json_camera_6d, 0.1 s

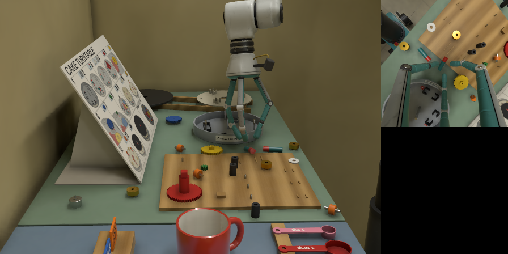R 141 21 1111, 7 99 10, -98 9 -20, 34, tips 0 -23 200, 20 12 200, -20 12 200. Base. Camera 459, -1 -94 -35
{"arm": {"position": [0.141, 0.021, 1.111], "rotation": [0.206, 0.081, -0.975, -0.976, 0.086, -0.199], "gripper": 0.034, "thumb": [0.000, -0.023, 0.200], "index": [0.020, 0.012, 0.200], "middle": [-0.020, 0.012, 0.200]}, "base": [0.000, 0.000, 0.000]}

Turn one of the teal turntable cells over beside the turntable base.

{"arm": {"position": [0.142, 0.031, 1.115], "rotation": [0.208, 0.083, -0.975, -0.976, 0.082, -0.202], "gripper": 0.033, "thumb": [0.000, -0.022, 0.199], "index": [0.020, 0.012, 0.199], "middle": [-0.020, 0.012, 0.199]}, "base": [0.000, 0.000, 0.000]}
